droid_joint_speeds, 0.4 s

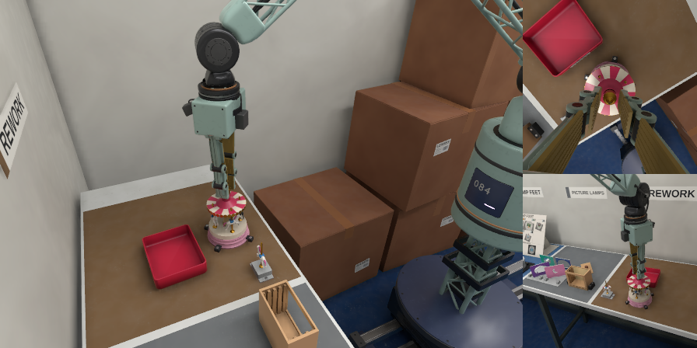R joints 13 49 81 0 49 -151, 916 -197 168, 0 0 -100, -67 -75 0, 31. Torso joints 160. Camera 1135 501 668, -35 -76 -54, -91 42 0

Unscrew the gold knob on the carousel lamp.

[0.00, 0.00, 0.00, 0.00, -0.01, 1.51, 0.82, 0.000]
